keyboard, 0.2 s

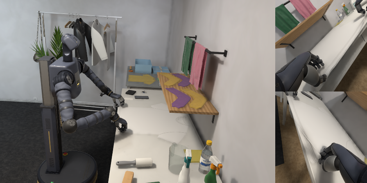R -78 922 1580, 1 100 0, 76 -1 65, 0, tips 16 51 120, 21 59 125, 4 48 121, -12 52 122, -28 53 109. L -113 916 2039, 41 90 -12, -83 43 36, 28, tips 14 -25 124, 22 -68 127, 4 -68 126, -13 -68 122, -27 -70 109. Base. Camera 1042, 2 35 94, 100 -6 0

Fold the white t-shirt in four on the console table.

L> a5 f2 k3 q3 l5 z6 thumb 0 2 0 index 0 -2 0 middle 1 -3 -1 ring 0 -3 0 little 0 -3 1
